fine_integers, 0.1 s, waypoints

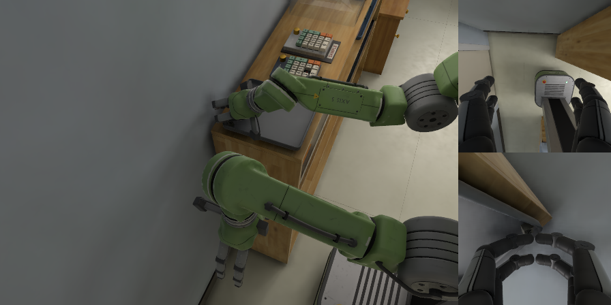R 621 -79 31, 68 -13 -72, 57 72 41, 1, tips 18 -8 131, 18 9 131, -18 9 130, -18 -9 130. L 419 242 63, 0 0 -100, 0 -100 0, 126, tips 18 74 147, 18 -74 147, -18 -74 147, -18 74 147. Base. Camera 284 452 749, 31 -48 -82, -90 -43 -9
62098,-7910,3077,9460,21842,2114,120,1821,-836,13096,1842,883,13081,-1842,867,13037,-1842,-868,13044,41881,24238,6259,-31416,0,29,12610,1842,7400,14657,1842,-7408,14653,-1842,-7408,14653,-1842,7408,14653,0,0,0

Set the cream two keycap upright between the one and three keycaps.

62084,-7838,3002,9452,21840,2111,0,1821,-436,13096,1842,383,13081,-1842,367,13037,-1842,-368,13044,41857,24199,6283,-31404,0,28,12610,1842,7401,14657,1842,-7409,14653,-1842,-7409,14653,-1842,7409,14653,5,2,-1
